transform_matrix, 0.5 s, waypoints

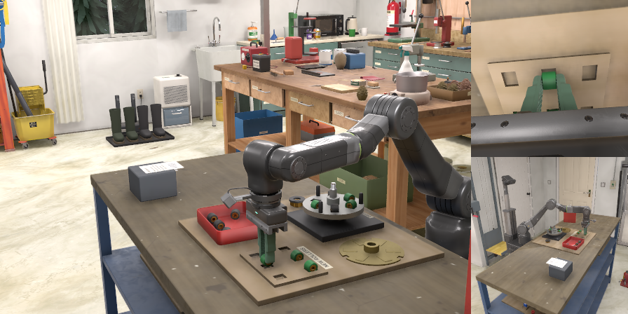R 727 193 1126, 0 0 -100, 7 -100 0, 19. Base. Camera 1196 1336 1705, -32 -91 -27, -94 34 -3
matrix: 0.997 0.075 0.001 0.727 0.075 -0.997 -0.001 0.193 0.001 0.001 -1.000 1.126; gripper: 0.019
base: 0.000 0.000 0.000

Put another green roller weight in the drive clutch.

matrix: 0.992 -0.124 -0.003 0.683 -0.124 -0.992 0.001 0.154 -0.003 -0.001 -1.000 1.172; gripper: 0.000
